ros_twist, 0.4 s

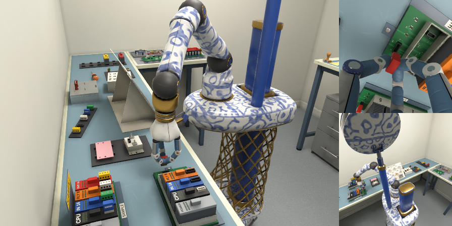R 431 388 75, 1 -3 -100, 1 100 -3, 6, tips 0 -15 146, 5 7 143, -5 7 143. Base. Camera 616 1037 578, -26 -85 -45, -96 29 0

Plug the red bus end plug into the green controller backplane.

twist: {linear: {x: -0.009, y: 0.006, z: -0.033}, angular: {x: -0.02, y: 0.02, z: 0.00}}
gripper: {position: 0.031}
thumb: {thumb_x: 0.000, thumb_y: 0.000, thumb_z: 0.000}
index: {index_x: 0.000, index_y: 0.000, index_z: 0.000}
middle: {middle_x: 0.000, middle_y: 0.000, middle_z: 0.000}
cmd_vel: {linear: {x: 0.000, y: 0.000}, angular: {z: 0.000}}
